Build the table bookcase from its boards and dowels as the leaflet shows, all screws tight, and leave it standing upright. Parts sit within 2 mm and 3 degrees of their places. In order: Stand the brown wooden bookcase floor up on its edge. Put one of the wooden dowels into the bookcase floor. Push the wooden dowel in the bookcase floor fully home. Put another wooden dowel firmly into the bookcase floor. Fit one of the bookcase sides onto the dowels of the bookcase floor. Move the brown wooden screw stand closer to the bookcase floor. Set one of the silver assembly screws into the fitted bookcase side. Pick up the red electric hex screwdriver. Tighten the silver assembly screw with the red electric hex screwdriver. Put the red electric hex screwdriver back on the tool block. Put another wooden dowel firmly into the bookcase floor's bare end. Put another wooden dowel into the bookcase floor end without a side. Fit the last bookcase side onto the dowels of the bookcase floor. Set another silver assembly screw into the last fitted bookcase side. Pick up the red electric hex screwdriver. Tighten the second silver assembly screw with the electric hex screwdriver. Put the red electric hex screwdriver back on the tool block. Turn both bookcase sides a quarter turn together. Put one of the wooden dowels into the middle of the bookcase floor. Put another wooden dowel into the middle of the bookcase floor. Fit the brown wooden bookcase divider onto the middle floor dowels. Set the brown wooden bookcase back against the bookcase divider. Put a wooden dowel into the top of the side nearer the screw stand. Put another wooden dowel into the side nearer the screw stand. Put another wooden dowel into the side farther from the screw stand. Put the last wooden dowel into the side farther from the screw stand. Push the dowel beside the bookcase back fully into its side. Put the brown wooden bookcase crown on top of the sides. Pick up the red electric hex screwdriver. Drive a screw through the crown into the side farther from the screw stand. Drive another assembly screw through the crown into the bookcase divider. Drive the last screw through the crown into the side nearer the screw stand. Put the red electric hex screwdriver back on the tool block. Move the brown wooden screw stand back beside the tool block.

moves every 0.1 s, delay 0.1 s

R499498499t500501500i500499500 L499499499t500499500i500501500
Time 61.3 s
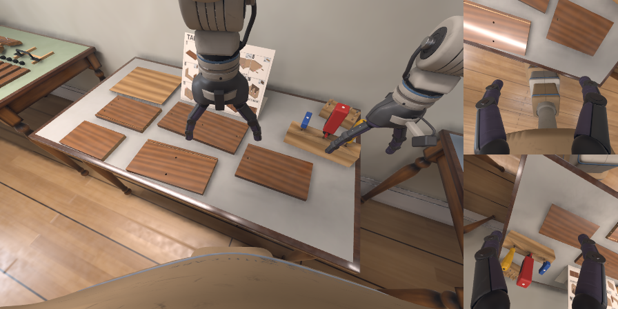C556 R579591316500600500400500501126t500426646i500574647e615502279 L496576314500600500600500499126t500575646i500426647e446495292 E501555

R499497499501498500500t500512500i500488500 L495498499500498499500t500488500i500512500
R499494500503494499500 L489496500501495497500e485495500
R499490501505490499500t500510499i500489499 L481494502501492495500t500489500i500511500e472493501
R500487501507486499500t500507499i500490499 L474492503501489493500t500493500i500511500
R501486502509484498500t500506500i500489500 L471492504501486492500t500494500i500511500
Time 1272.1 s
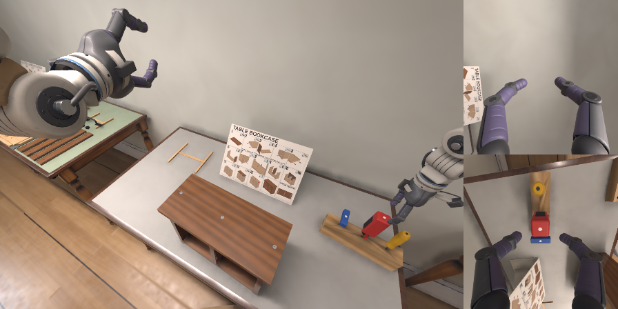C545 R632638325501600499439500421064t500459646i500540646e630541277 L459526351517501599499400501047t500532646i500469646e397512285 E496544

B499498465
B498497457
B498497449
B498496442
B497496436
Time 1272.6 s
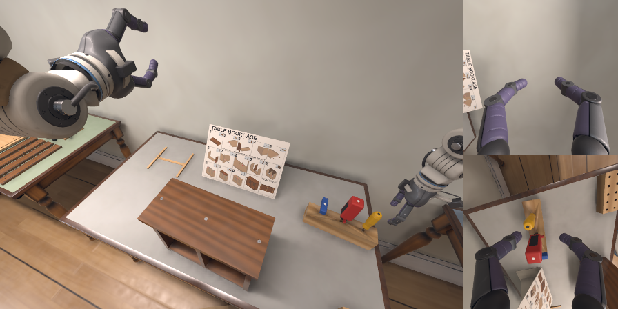C545 R632639325501600499439500421064t500459646i500540646e631541275 L459526351517501599499400501047t500532646i500469646e398511286 E496544

B497495429
B497495425
B496495421
B496495420
B497495417
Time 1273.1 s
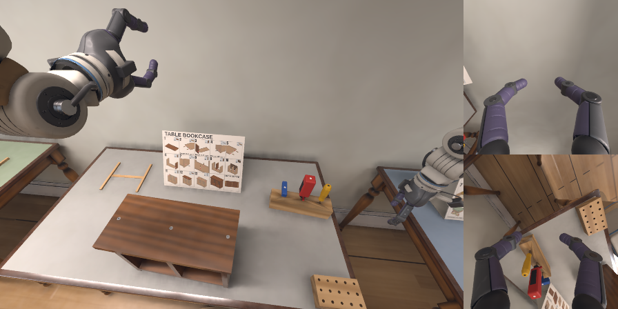C545 R632639325501600499439500421064t500459646i500540646e631541273 L459526351517501599499400501047t500532646i500469646e398511287 E496544

B497495417
B496495416
B496495418
B497495422
B497495424
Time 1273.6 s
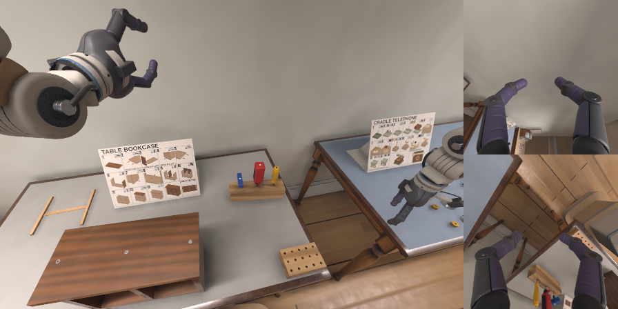C545 R632639325501600499439500421064t500459646i500540646e631541274 L459526351517501599499400501047t500532646i500469646e398512287 E496544

B497495428
B497496436
B497497441
B498497449
B498497455
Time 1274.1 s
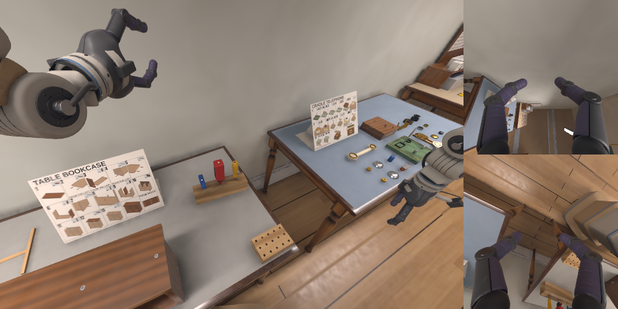C545 R632639325501600499439500421064t500459646i500540646e630541276 L459526351517501599499400501047t500532646i500469646e397512286 E496544

B498498464
B499498474
B500499483
B500499491
B500500493
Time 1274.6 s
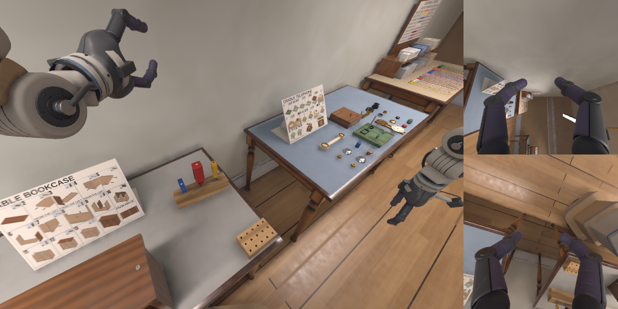C545 R632639325501600499439500421064t500459646i500540646e629541278 L459526351517501599499400501047t500532646i500469646e396512284 E496544

B501501486
B503502473
B505502459
B506502448
B507503439
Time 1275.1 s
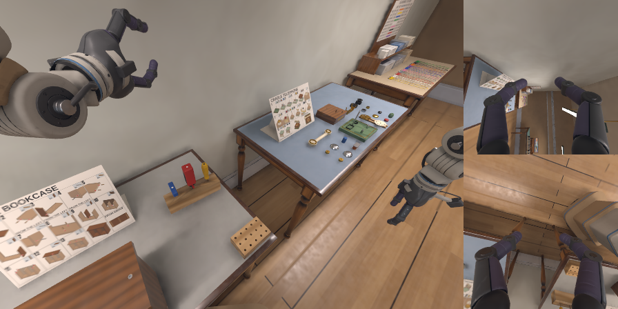C545 R632638325501600499439500421064t500459646i500540646e631541276 L459526351517501599499400501047t500532646i500469646e397512287 E496544

B508504430
B508503427
B509503424
B509503425
B508503428
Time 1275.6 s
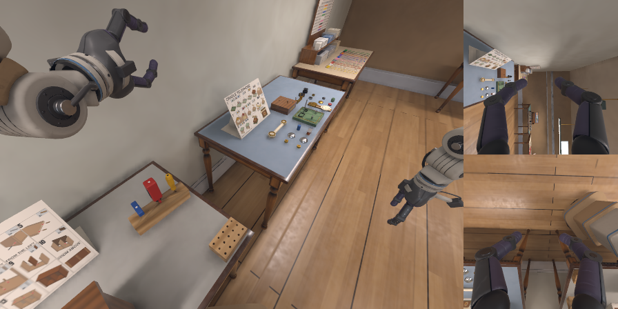C545 R632638325501600499439500421064t500459646i500540646e631541275 L459526351517501599499400501047t500532646i500469646e398512287 E496544

B507503432
B506503440
B505503451
B504502463
B503501475
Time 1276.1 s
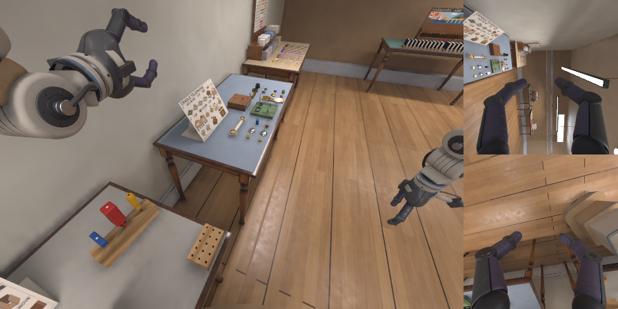C545 R632639325501600499439500421064t500459646i500540646e630541277 L459526351517501599499400501047t500532646i500469646e396512285 E496544

B502501488
hold
B500500499
B500500497
B500500495
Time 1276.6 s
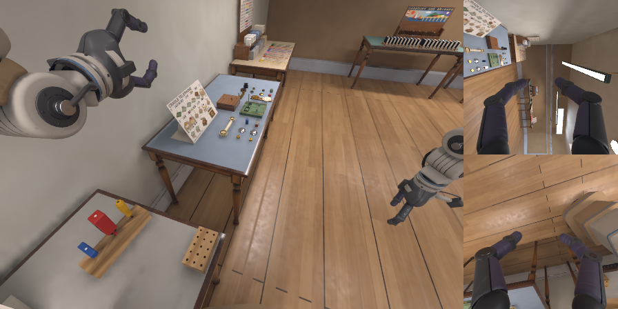C545 R632638325501600499439500421064t500459646i500540646e630541278 L459526351517501599499400501047t500532646i500469646e396512284 E496544

B501500494
B501500493
B501501491
B501501489
B501501488
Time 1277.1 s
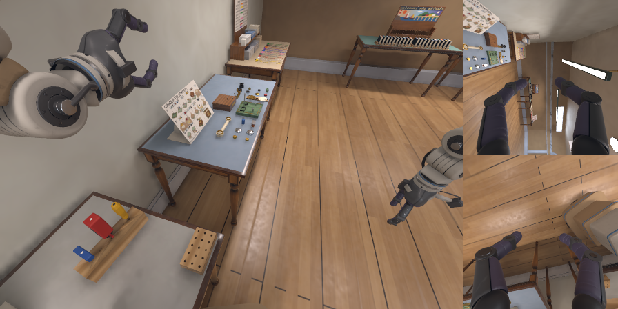C545 R632639325501600499439500421064t500459646i500540646e630541277 L459526351517501599499400501047t500532646i500469646e396512284 E496544

B501500487
B502500486
B502501485
B502501484
B502501484
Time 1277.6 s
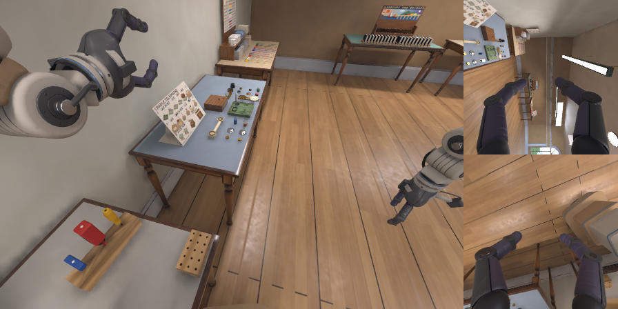C545 R632639325501600499439500421064t500459646i500540646e630541277 L459526351517501599499400501047t500532646i500469646e396512285 E496544

B502501483
B502501483
B502501482
B502501482
B502501482
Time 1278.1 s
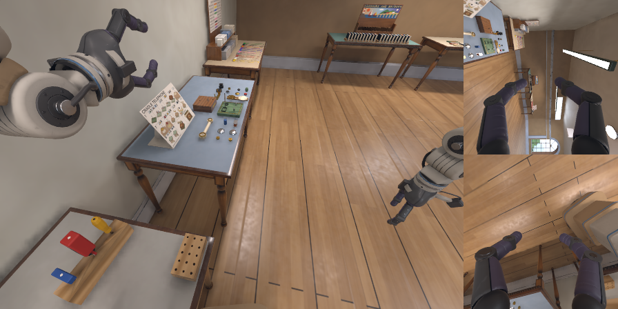C545 R632638325501600499439500421064t500459646i500540646e630541277 L459526351517501599499400501047t500532646i500469646e396512285 E496544

B502501482
B502501482
B501501483
B501501484
B502500484
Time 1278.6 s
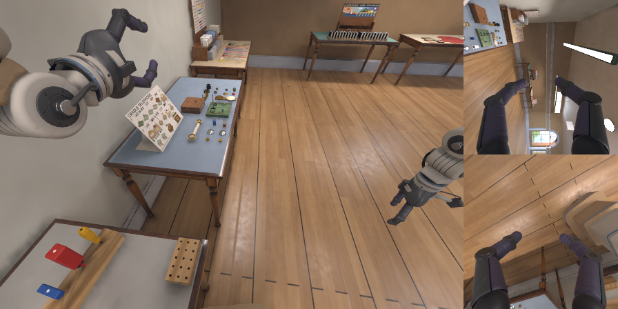C545 R632639325501600499439500421064t500459646i500540646e630541277 L459526351517501599499400501047t500532646i500469646e396512284 E496544

B502500485
B502501486
B501501487
B501501488
B501501489
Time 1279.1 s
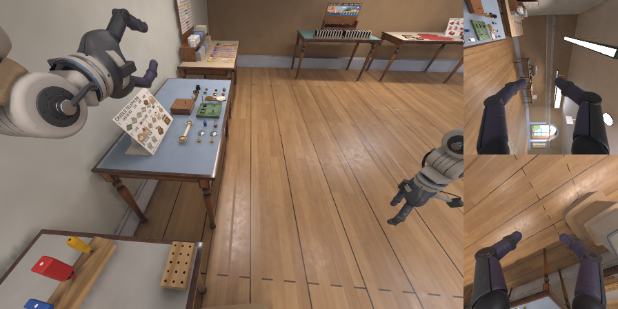C545 R632639325501600499439500421064t500459646i500540646e630541277 L459526351517501599499400501047t500532646i500469646e396512284 E496544

B501500490
B501500492
B501500494
B501500495
B500500496
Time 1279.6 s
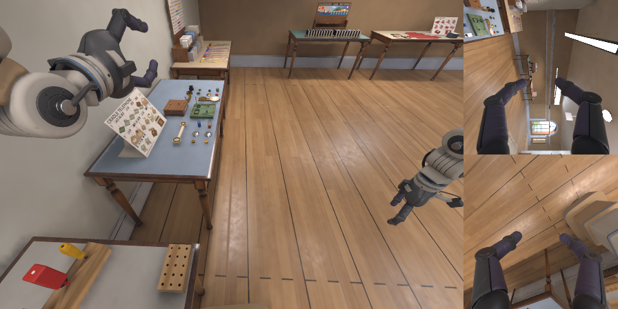C545 R632639325501600499439500421064t500459646i500540646e630541278 L459526351517501599499400501047t500532646i500469646e396512284 E496544

hold
hold
hold
hold
hold
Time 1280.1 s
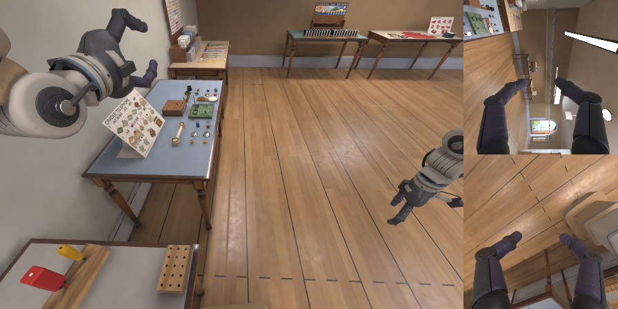C545 R632638325501600499439500421064t500459646i500540646e630541278 L459526351517501599499400501047t500532646i500469646e396512284 E496544

hold
hold
hold
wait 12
B496500500
B490500500
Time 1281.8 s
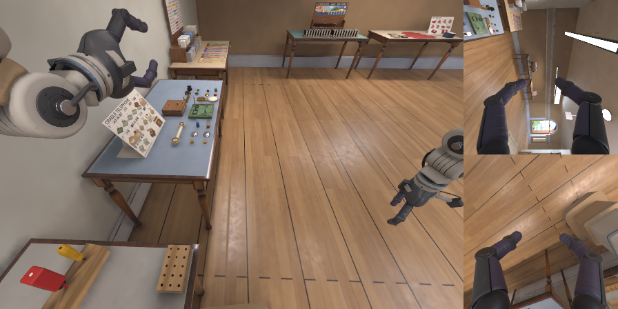C545 R632639325501600499439500421064t500459646i500540646e630541277 L459526351517501599499400502047t500532646i500469646e396512283 E496544

B489500500
hold
hold
hold
hold
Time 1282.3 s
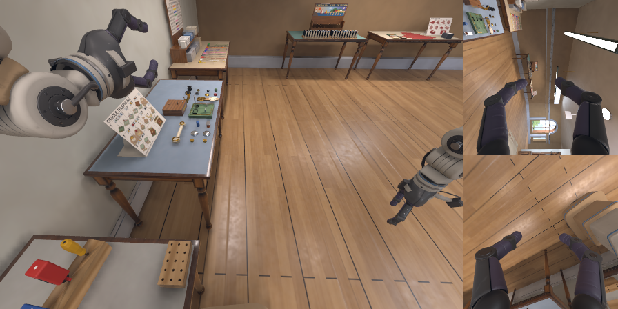C545 R632639326501600499439500421064t500459646i500540646e629541279 L459526352517501599499400502047t500532646i500469646e396512285 E496544

hold
hold
hold
hold
hold
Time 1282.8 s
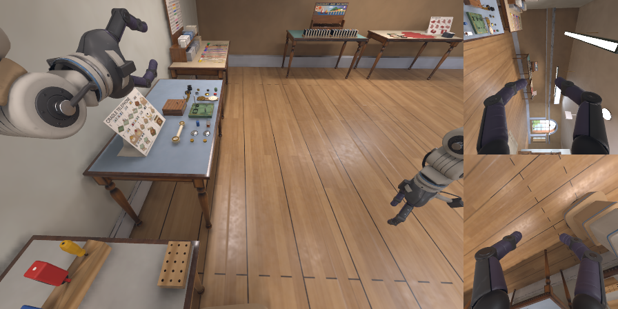C545 R632638325501600499439500421064t500459646i500540646e630541278 L459526351517501599499400501047t500532646i500469646e396512284 E496544

hold
hold
R499502498e499508501 L499503496e500506501
R499509498e499518501 L500509496e500512501
R499516498e499526501 L500517497e500519501
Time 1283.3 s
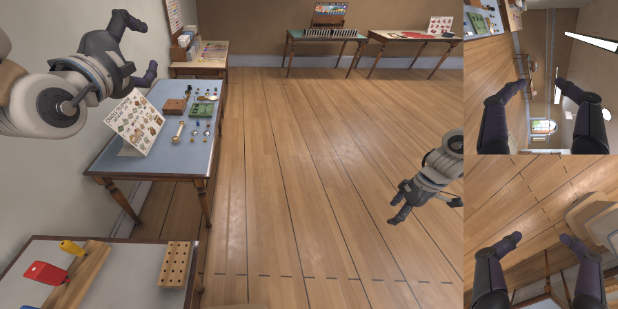C545 R632639325501600499439500421064t500459646i500540646e630543278 L459526351517501599499400501047t500532646i500469646e396512284 E496544

R499521498e499529501 L499522497e500523502
R499524498e498529502 L499524497e501524503
R499520499e498525502 L499520497e501521502
R498517499e498523502 L499518497e501521501
R499517498e499523501 L499518497e500521501
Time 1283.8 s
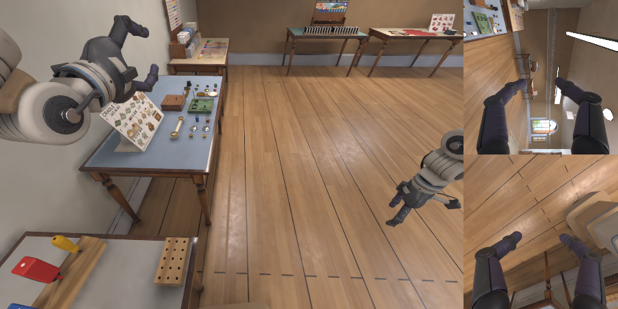C545 R632640325501600499439500421064t500459646i500540646e630546277 L459528351517501599499400501047t500532646i500469646e396512284 E496544

R499517498e499523502 L500517497e500520501
R499516499e498522502 L500517497e500520500
R499518499e498524502 L500519497e500521500
R499519499e499526502 L499521497e500522501
R499518499e499525502 L499519497e500521501
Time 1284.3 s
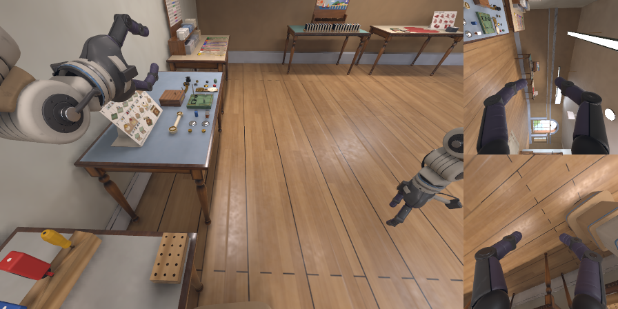C545 R632640325501600499439500421064t500459646i500540646e630548277 L459527351517501599499400501047t500532646i500469646e396512284 E496544

R498519498e499524502 L499519497e500521501
R498518498e499524502 L499519497e500521501
R499518499e499525502 L500519497e501521501
R499517499e499526501 L500518497e500521500
R499513498e500523500 L499513497e499518498
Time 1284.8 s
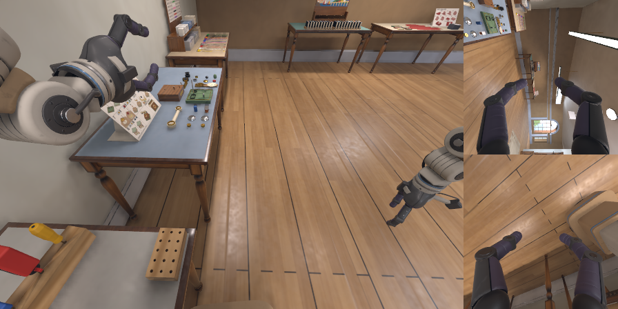C545 R632640325501600499439500421064t500459646i500540646e630550276 L459527351517501599499400501047t500532646i500469646e397511284 E496544

R499507498e499516501 L499507497e499512499
Re498508502
hold
R499499499
hold
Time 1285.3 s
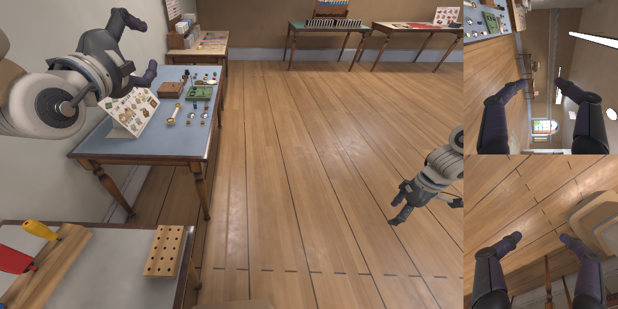C545 R632638325501600499439500421064t500459646i500540646e631551275 L459526351517501599499400501047t500532646i500469646e396510283 E496544

hold
B502500496
B508502483
B514504469
B517504463
B514503470
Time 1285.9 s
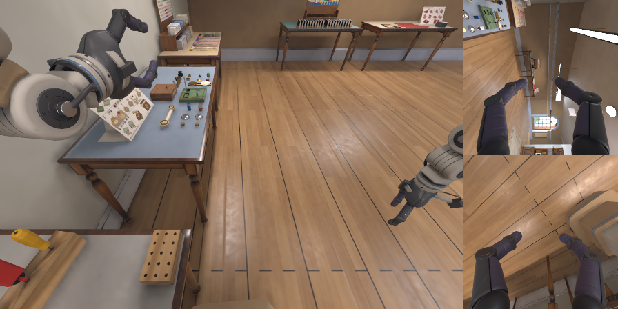C545 R632639325501600499439500421064t500459646i500540646e631551276 L459526351517501599499400501047t500532646i500469646e397511286 E496544

hold
hold
hold
hold
hold
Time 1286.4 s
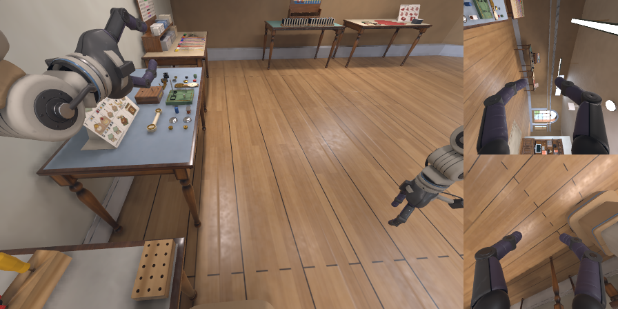C544 R632638325501600499439500421064t500459646i500540646e631551276 L459525350517501599499400501047t500532646i500469646e396510284 E496544

hold
hold
hold
hold
hold
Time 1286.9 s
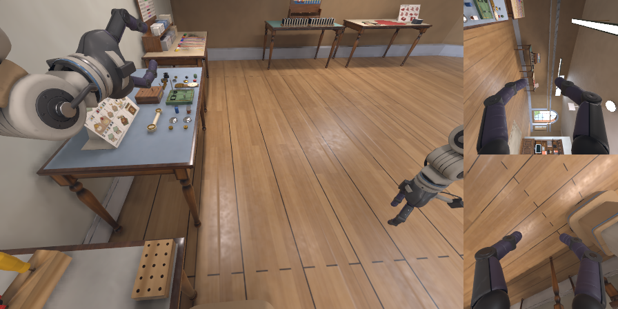C545 R632639325501600499439500421064t500459646i500540646e631551275 L459526351517501599499400501047t500532646i500469646e396510283 E496544

L501508497497500497500t500507500i500493500e503498501
L503518497493500494500t500519500i500481500e507494501
L507528496489501491500t500530500i500470500e509493500
L508535495486500489500t500525500i500472500e509493501
L508540493485499488500t500517499e512491502
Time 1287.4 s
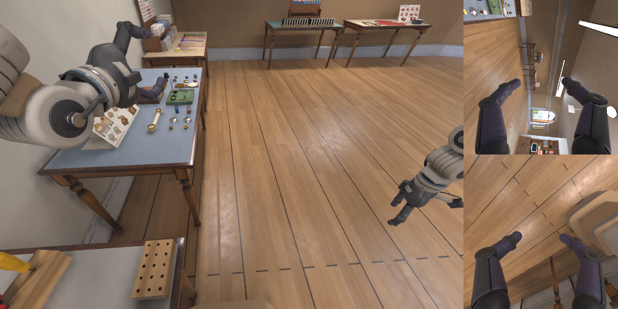C545 R632639325501600499439500421064t500459646i500540646e630551275 L461535350518511598489402513092t500556647i500447647e400507283 E496544

L507540492485499488500e513492501
L505540491484498489500e512493501
L504540490484497489500e511495502
L503540488484496489500i500499500e510501505
L502538487484495489500
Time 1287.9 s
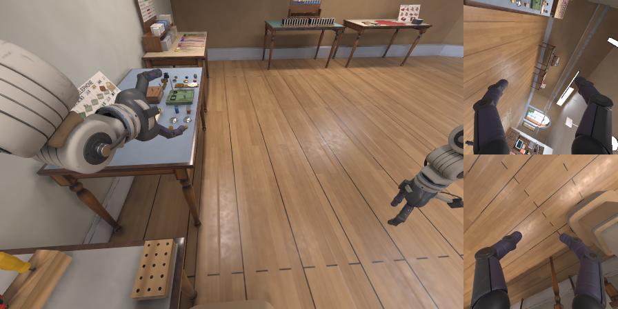C545 R632639325501600499439500421064t500459646i500540646e630551275 L464558347519533592467414538115t500567646i500435647e407504285 E496544

L501538485484494490500
L500537484484493491500
L499538483484492491500
L498537482485492491500e506512508
L496536481485491491500e509505505
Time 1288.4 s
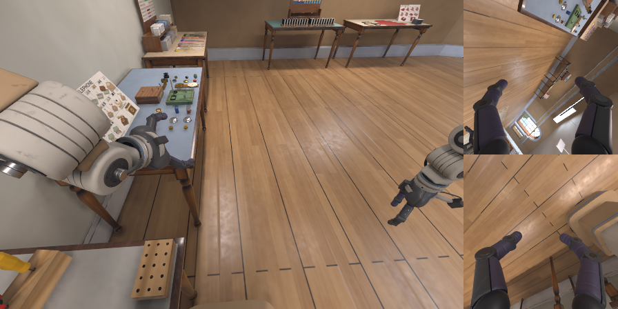C545 R632638325501600499439500421064t500459646i500540646e630551275 L465580339516555582447435555116t500567646i500434647e411510290 E496544

L495534480485490492500e511503504
L494533479486489493500
L493532478486488494500
L492532477486487494500
L491531476486487494500
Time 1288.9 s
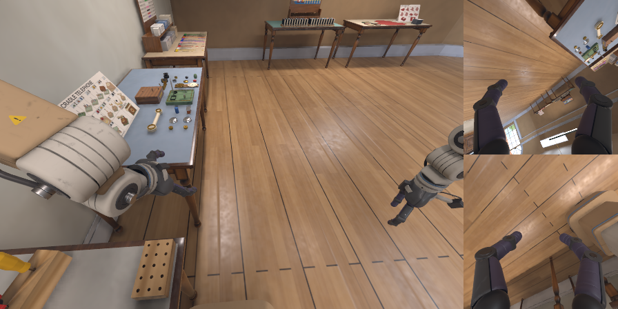C545 R632639325501600499439500421064t500459646i500540646e630551275 L462599328510573568428459555116t500567646i500434647e416514293 E496544

L490529475487486495500
L489528475488485496500
L488526474488485497500
L487524474489485498500e507510504
L486523474489484499500
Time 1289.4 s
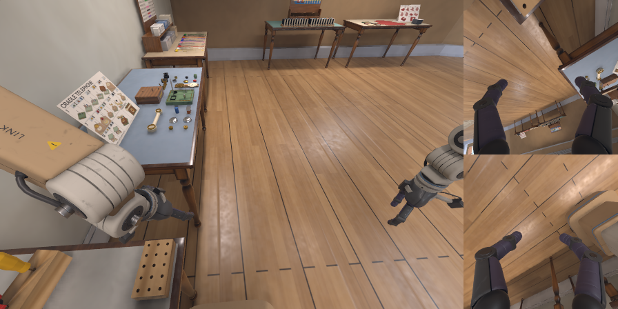C545 R632639325501600499439500421064t500459646i500540646e630551275 L456615315501586551412477541116t500567646i500434647e420521296 E496544

L486522473489484499500
L484521473490483499500
L483519473491483500500
L483517473492483502500
L483516473492482503500e508508503
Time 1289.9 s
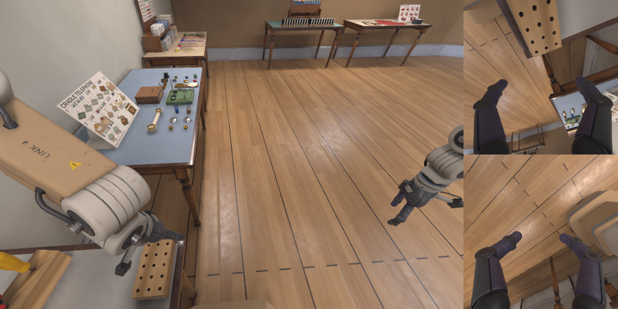C545 R632638325501600499439500421064t500459646i500540646e630551275 L448627301489594533403483515116t500567646i500434647e422528298 E496544

L484514475493483503500e508506502
L486514479494486502500
L490518486496491502500
L494522492
L497520496500499500500
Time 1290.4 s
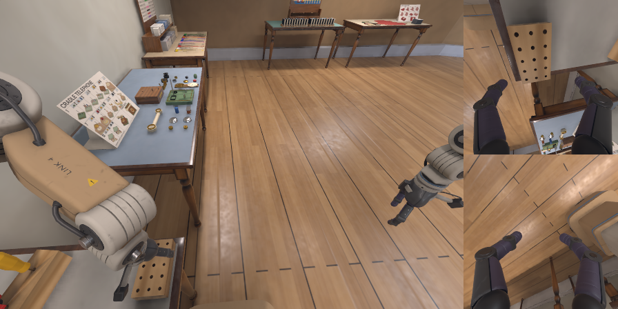C545 R632638325501600499439500421064t500459646i500540646e630551276 L441637291478596519402479493116t500567646i500434647e425536299 E496544

L499514498
L499507499
hold
hold
hold
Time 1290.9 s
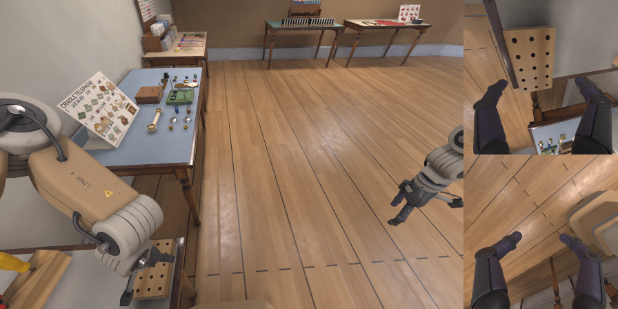C545 R632638325501600499439500421064t500459646i500540646e630551275 L441642290478596519402479493116t500567646i500434647e424540299 E496544

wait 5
L499498500
hold
hold
L499499499
hold
L499501499
L499508499
L499517499
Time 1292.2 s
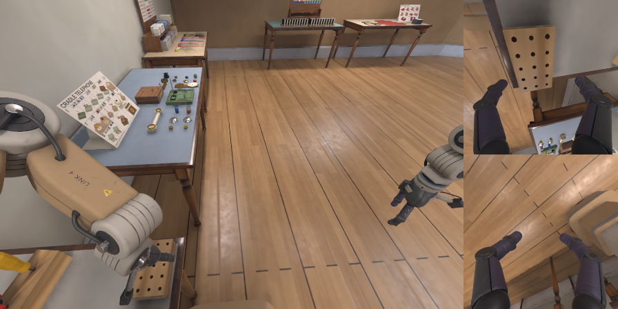C545 R632638325501600499439500421064t500459646i500540646e630551275 L441643291478596519402479493116t500567646i500434647e424541299 E496544

L499524499
L499525499
L500523499500500500500
L500520498
L500517498e496518497
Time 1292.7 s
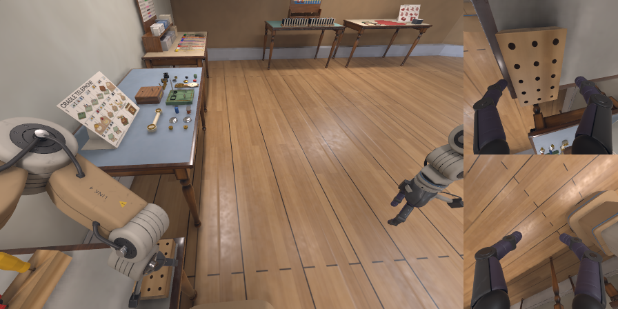C545 R632638325501600499439500421064t500459646i500540646e630551275 L441655291478596519403479493116t500567646i500434647e424552298 E496544

L499512499e494516496
L499509499
L499506499
L499503499
hold
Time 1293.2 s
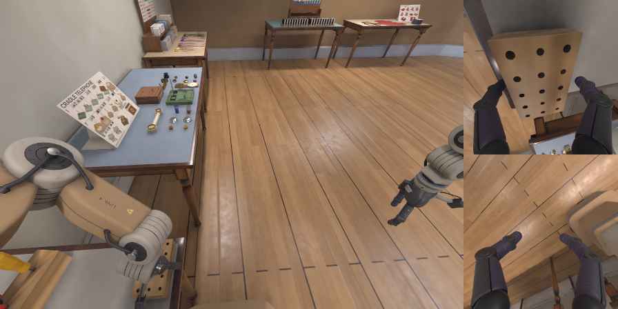C545 R632639325501600499439500421064t500459646i500540646e630551275 L441661291478596519403479493116t500567646i500434647e423558297 E496544

hold
Lt500494500i500504500
hold
Li500505500
Lt500498500i500505500
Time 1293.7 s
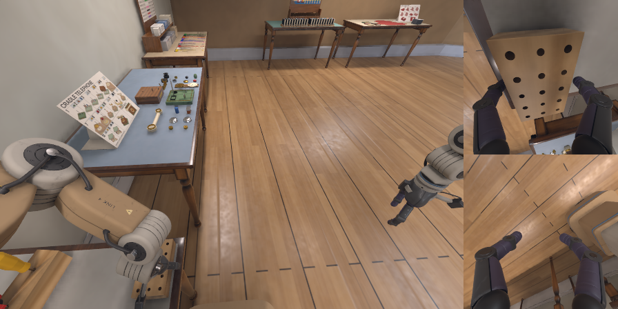C545 R632639325501600499439500421064t500459646i500540646e630551276 L441661291478596519402479493108t500562646i500436647e422558297 E496544

Li500505500
Lt500503500i500505500
Lt500504500i500505500
Li500505500
Li500505500
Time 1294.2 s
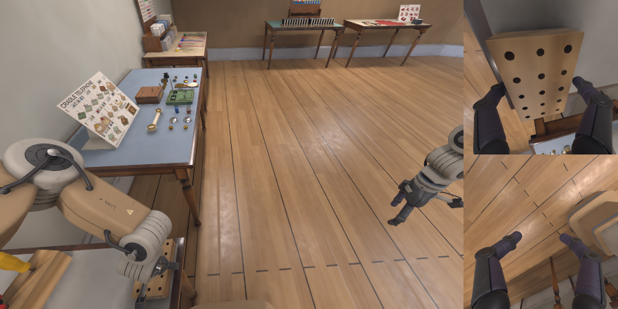C545 R632639325501600499439500421064t500459646i500540646e630551275 L441662291478596519402479493103t500564646i500444646e423558297 E496544

Lt500494501i500506501
Lt500478501i500528499
Lt500461498i500552490
Lt500453492i500565477
Li500564477
Lt500453489i500566473
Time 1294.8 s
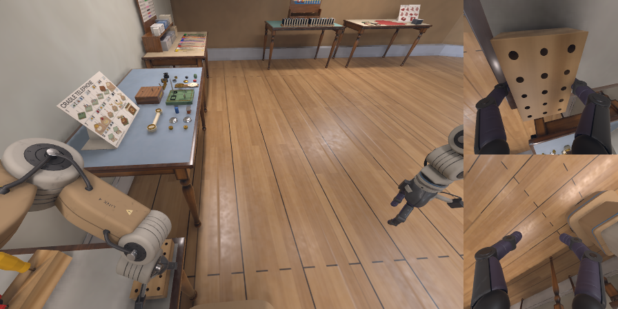C545 R632639325501600499439500421064t500459646i500540646e630551275 L441661291478596519402479493085t500552647i500450647e422558297 E496544

Lt500454489
Li500567473
Li500567474
hold
L500499499
L500497499t500457491
